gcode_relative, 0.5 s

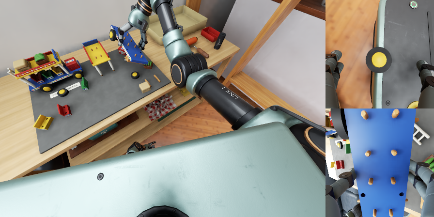R 641 36 920, -5 57 -82, 33 -76 -56, 81, tips 0 -46 145, 12 52 146, -12 52 146. L 225 29 269, -10 -52 -85, -99 0 11, 126, tips 0 75 145, 12 -73 147, -12 -74 146. Base. Camera 116 -13 1241, 45 -10 -89, -21 -98 0

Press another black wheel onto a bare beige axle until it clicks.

T1 G91 G1 X0.0 Y0.0 Z0.0 A0.0 B0.0 C0.0 S66.6
T1 M100 (index) 0.0 1.2 0.2
T2 G91 G1 X-1.5 Y-4.6 Z-5.1 A0.0 B-0.2 C0.0 S126.1
